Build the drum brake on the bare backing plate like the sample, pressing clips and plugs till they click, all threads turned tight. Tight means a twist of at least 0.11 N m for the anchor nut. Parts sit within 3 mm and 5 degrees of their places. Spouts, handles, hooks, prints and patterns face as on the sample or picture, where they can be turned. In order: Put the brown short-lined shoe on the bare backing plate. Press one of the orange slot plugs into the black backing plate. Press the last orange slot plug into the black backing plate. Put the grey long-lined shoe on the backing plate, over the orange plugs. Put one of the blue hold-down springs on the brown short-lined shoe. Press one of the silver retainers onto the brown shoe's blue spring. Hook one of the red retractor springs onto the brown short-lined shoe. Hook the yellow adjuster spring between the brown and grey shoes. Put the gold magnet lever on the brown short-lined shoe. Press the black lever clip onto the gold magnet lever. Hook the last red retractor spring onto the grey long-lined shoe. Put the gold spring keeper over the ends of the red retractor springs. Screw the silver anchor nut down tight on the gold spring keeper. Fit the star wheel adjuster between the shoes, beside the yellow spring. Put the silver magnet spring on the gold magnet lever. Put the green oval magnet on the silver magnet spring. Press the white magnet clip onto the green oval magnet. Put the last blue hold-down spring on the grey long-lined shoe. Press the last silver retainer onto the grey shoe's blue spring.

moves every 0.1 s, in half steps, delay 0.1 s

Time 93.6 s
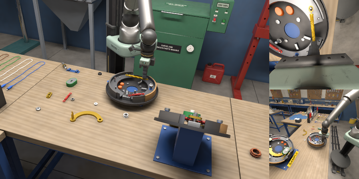C534 R526658515500600499527501596000e509534575

R498518501
R498500501
R498482501
R498466501500500500516
R500468500
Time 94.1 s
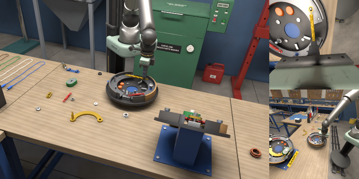C534 R526657515500600500527500596000e509533576

R500482500
R500492500
hold
hold
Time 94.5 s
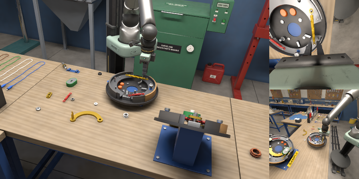C534 R526652515500600500527500596016e509531579

hold
hold
R491496492498496501500
R478490481497488500507
R456492461494474502500
